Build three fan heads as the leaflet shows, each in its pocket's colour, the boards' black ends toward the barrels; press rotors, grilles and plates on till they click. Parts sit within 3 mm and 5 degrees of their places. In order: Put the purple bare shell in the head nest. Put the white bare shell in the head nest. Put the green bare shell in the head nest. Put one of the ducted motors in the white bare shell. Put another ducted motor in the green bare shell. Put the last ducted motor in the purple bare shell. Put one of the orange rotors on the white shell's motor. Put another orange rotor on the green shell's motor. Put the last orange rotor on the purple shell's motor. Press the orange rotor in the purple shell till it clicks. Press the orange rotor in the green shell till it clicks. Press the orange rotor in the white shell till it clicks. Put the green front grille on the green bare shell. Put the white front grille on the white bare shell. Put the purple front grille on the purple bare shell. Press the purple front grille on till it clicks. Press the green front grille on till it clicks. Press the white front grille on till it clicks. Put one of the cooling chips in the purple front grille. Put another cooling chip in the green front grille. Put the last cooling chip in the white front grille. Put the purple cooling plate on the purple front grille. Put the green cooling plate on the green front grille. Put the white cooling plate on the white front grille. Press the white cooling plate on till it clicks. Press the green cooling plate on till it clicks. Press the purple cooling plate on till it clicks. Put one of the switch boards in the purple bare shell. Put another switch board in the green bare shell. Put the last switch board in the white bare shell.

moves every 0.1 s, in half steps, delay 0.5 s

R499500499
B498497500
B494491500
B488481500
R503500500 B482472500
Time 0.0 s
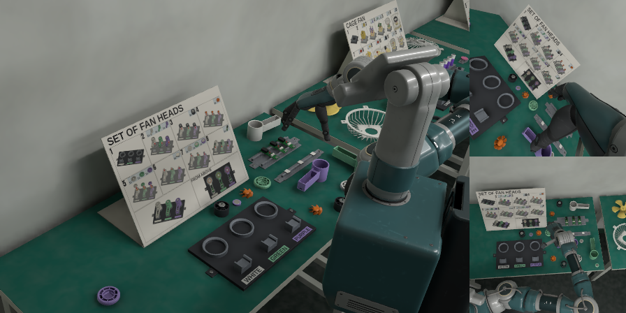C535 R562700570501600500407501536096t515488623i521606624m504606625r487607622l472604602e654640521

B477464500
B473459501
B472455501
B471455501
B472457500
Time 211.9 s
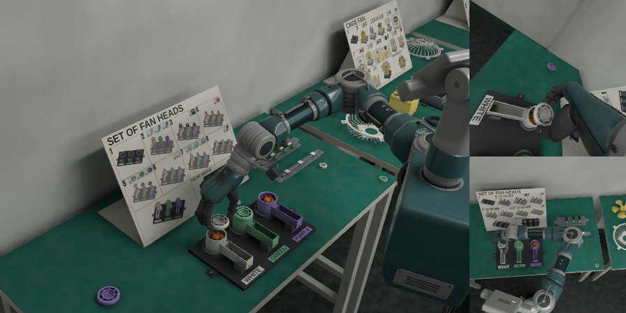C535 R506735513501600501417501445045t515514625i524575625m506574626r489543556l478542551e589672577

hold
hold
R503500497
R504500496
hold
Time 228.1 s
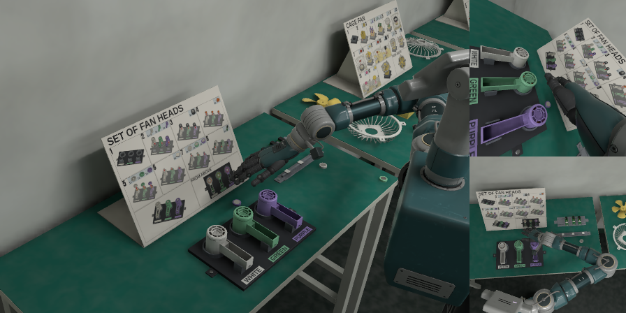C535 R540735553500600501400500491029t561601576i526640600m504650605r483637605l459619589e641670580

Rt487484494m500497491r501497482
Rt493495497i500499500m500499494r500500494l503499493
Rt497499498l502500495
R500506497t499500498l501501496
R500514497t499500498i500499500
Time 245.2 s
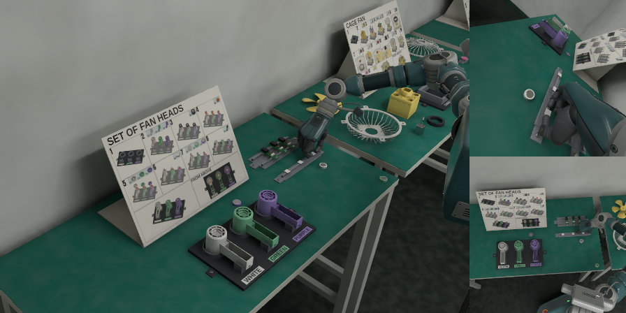C535 R582759627501600501435502424006t518531606i518563607m506543574r490540566l478539560e668678634

R500498497t500504499i500496499m500500497
R500490497i501496499m500500497r500500497l501500497
R500482497m500500497r500500497
R499470493i501496498m500500497r500500497l500500498
R496464487t500504498i500495498m500500497r500500497l500501498
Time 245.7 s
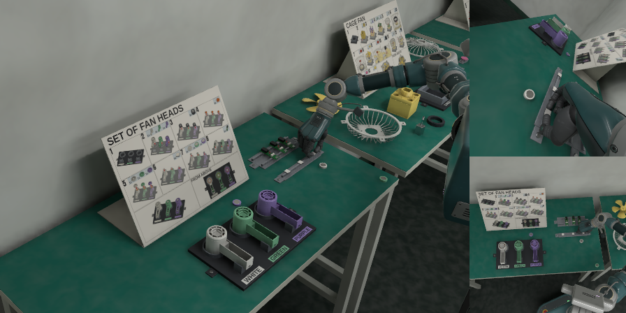C535 R582759627501600501435502424004t517532606i518559607m506543574r490540566l479539559e668678634

R489458474499500499500
R480456460m500500497r500501498l500501498
R472458443497500497500e482490501
R466460432496500496500e473488501
R458462418494500494500m500501499r500501499l500501499e459488501
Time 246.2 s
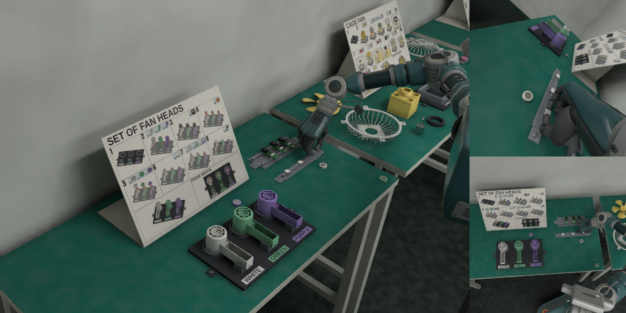C535 R581756627501600501435502424003t517533607i519558608m507543568r490540561l479539555e668677634

R454464411496500493500e448496498
R450464404496500493500e443498497
R448466399496498496500e435494494
R448470399496498496500
R448472399494500494500
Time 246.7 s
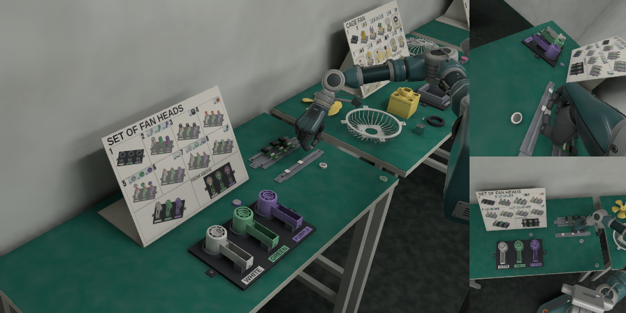C535 R575745616503600499435501424003t517533607i518558608m507543565r490541558l479540553e665675634

R447474398494500494500
R447476398494500494500
R445480397494500494500e412492468
R447488398494500494500e412492463
R450500404494500494500
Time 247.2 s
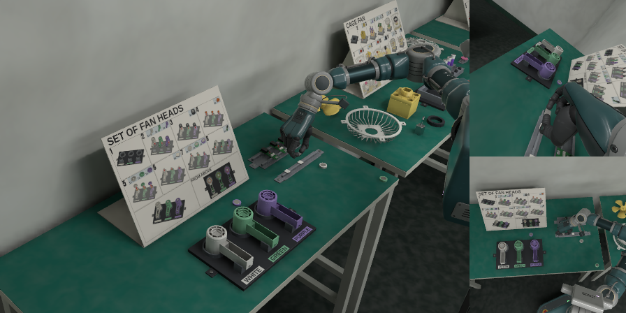C535 R564738595508600496435502424003t517533607i518558608m507544564r490541557l478541552e649673633

R457512414496500496500
R468528436497500497500
R480538457
R492538480
R497528492499500501500
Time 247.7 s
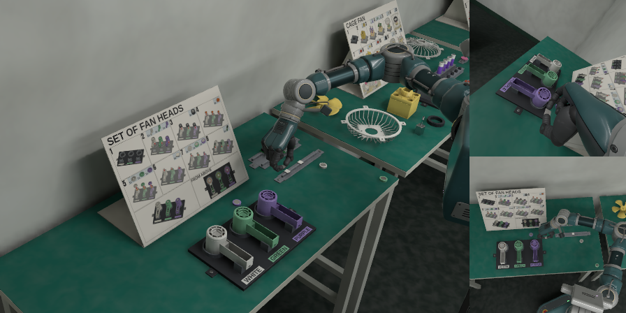C535 R549732569513599491435502424003t517533607i518558608m507544564r490541557l478541552e627671626

R500516497
hold
hold
hold
R501500499503500503500
